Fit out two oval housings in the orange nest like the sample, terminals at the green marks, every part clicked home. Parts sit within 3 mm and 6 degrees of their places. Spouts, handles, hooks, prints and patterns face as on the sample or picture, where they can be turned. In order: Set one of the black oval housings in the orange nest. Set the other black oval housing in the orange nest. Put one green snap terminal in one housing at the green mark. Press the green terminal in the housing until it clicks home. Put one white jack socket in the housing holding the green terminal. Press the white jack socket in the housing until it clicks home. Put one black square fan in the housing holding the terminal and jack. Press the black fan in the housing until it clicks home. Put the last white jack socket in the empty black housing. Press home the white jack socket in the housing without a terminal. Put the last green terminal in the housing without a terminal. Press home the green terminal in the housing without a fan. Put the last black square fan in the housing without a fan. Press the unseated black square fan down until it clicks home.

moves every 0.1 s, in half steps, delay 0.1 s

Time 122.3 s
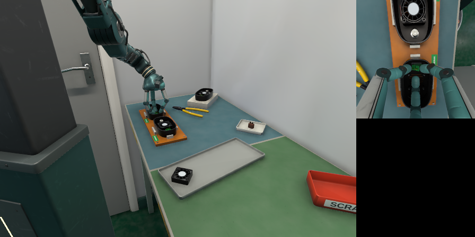C526 R473593463503598480403508521023t500480652i517510652m483510652e446506421

R500504500501500498500
hold
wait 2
Rt500501500i499499500m501500500
Rt500504498i495497498m505497498
Rt500507497i491495496m509495496
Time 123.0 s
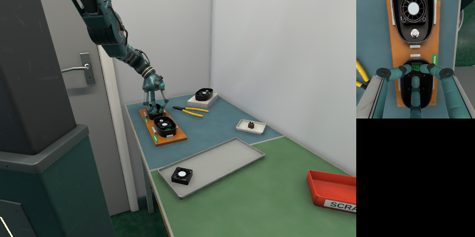C526 R473593463504598480403509521022t500480652i517510652m483510652e446506421

Rt500508497i490494495m510495495
Ri489494495
hold
hold
R498502499504500495500
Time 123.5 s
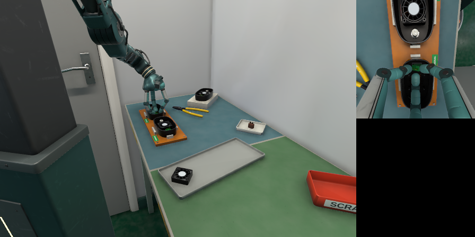C526 R473593463504598480403508521013t500482652i517510652m494504647e446506421

R498502499504500491500
R498502499504500489500i491495495m499500501
R498502499504500489500
R498502499504500489500t500506497i492496496m498501501
R498504499504500491500t500503499i495497498m496502502
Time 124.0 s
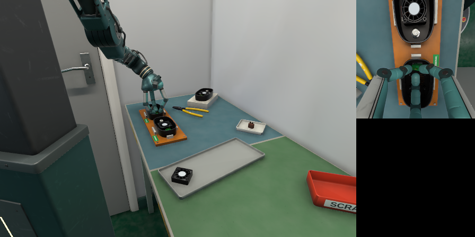C526 R473593463511598483404515522012t500482652i515509651m493504648e444508419

R498504499503500493500
Rt500503499
hold
hold
R503504499498500506500
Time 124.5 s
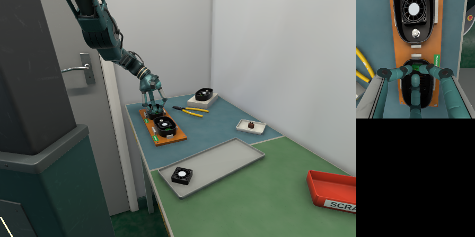C526 R473593463516597484404519522015t500483651i515509651m490506649e443508418

R503504499496500511500
R503506499496500516500
R503506499497500514500
R501508498496500511500
R499508497497500507500
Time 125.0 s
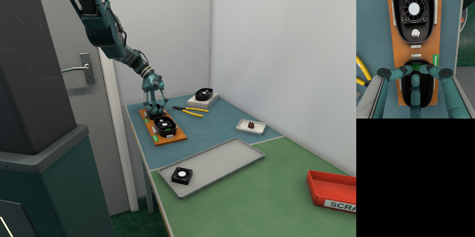C526 R473593463507598481403511522015t500483651i516509652m490506649e445507420

R499510497
hold
Rm501500500
Rt500506498i493496497m502499499
hold
Rt500508497i491495496m503498498
hold
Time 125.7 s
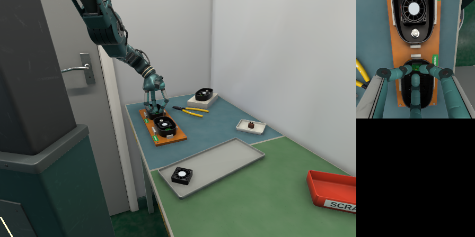C526 R473593463505598480403509522014t500482652i516509652m492505648e446506421

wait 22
Ri492494496
Ri492494496
Ri492494496
Ri492494496
Ri492494496
Ri492494496
Ri492494496
Ri492494496
Ri492494496
Ri492494496
Ri492494496
Ri492494496
Ri492494496
Ri492493496
Ri492493496
Ri492493496
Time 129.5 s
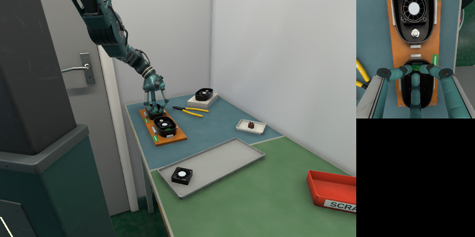C526 R473593463504598480403509522013t500482652i516509652m493504648e446506421

Ri492493496
Ri492493496
Ri492493496
R497508497i492493496
Ri492493496
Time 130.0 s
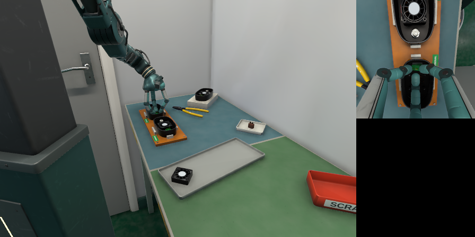C526 R473593463504598480403509522013t500482652i516509652m493504648e446506421

R497506497t500508497i492493496m501499500
Ri492493496
R499502497501500498500i492493496
Ri492493496
R499504497501500498500i492493495
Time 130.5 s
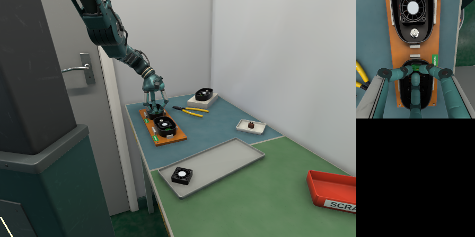C526 R473594463505598481403509522010t500484651i515509652m494503648e446507421

R498504499501500496500i492493495
Ri491493495
R499502497501500496500i492493496
R499502497501500496500i492493496
R499502497501500496500i492493496
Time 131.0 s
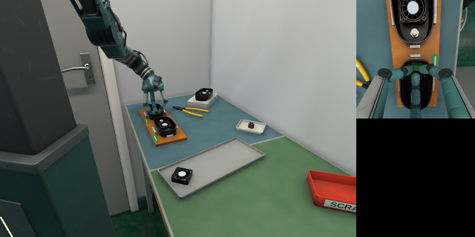C526 R473594463508598482403512522010t500484651i515509652m494503647e445507420

R499502497500500496500i492493496
R499502497500500494500i492493496
Ri492493496
R501502498502500494500i492493495
Ri492493495
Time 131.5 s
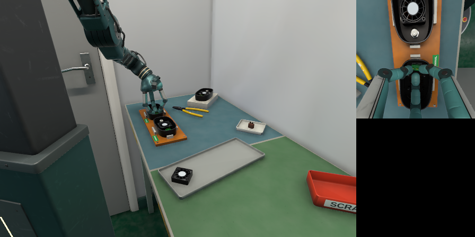C526 R472594463511598482404515522010t500484651i515509652m494503647e444508420

Ri492493495
Ri492493495
Ri491493495
Ri491494495
hold
R499504497
hold
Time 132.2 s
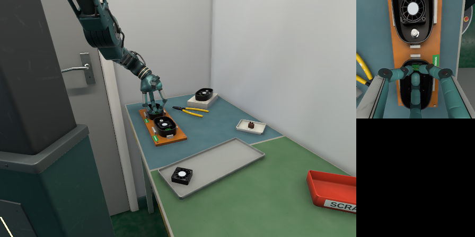C526 R472593463513598483404516522010t500485651i515509652m494503647e444508419

R499502497
R497502497499500502500
hold
R499502497499500504500t500503498i494496497m498501501
R499502497499500504500t500502499i496497498m496502502
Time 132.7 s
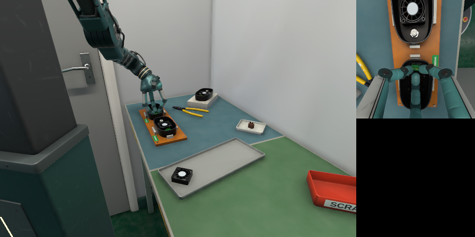C526 R472593463512598482404515522010t500485651i515509652m494503647e444508419

R497502497499500504500
R499500497499500504500
R499500497499500504500t500502499i498498499m499500500
Rt500501500i499500500m502499499
R499498497499500502500t500499500i501500500m501499499
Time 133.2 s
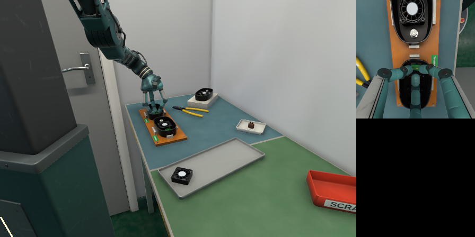C526 R472593463508598481403512521013t500484651i515509652m491505649e444508419

R498498499499500504500t500498500i502501500m500500499
R500496500500500504500m499501500
R500490500
R501484498
R500482500502500501500t500499500m495503502
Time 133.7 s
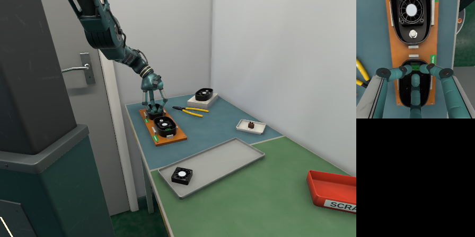C526 R472592462506598481403510521015t500482651i517510652m491505648e445509418

R501486496507502503500t500499501m492504504
R504488491517502506500
R506492485523502507500
R507496481523502507500
R506498485519502505500
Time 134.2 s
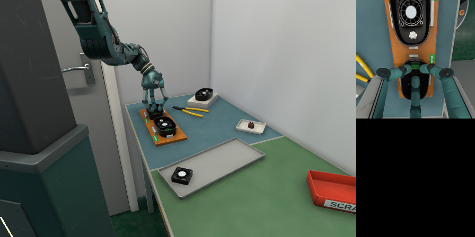C526 R472589461502600494403504523022t500481652i517510652m484509652e445515407

hold
R500500500
hold
hold
R498500499500504500500t500504500i497498500m504498500
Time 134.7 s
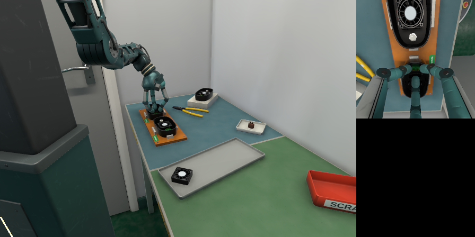C526 R473589460500600500403500524022t500481652i517510652m483510652e445517400

R498500499500506500500
R498502499t500504500m504498500
R500504500500502500500t500504500i497498500m504498500
Rt500504500i497498500m504498500
R499502502t500504500i497498500m504497500
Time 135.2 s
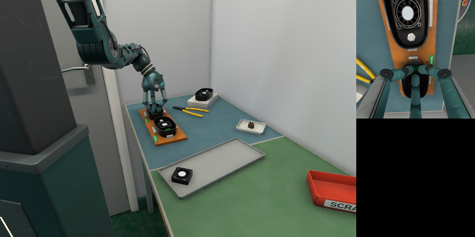C526 R473589459500600500404500527012t500486652i513508652m488507653e445517401

R500502500t500504500i496498500m504497500
R500504500t500504500i496498500m505497500
R500508500t500504500i496498500m505497500
R500510500t500504500i496498500
R500510500t500504500i496498500
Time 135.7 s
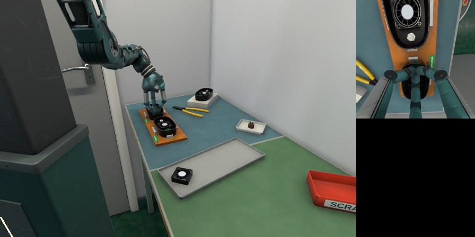C526 R472590460500600500404500527001t500491653i509505652m493504654e445517401

R498512499t500502500
R496516499t500506496i493496495m509495494
R497520497
R495526496t500505497m509495495
R495530496
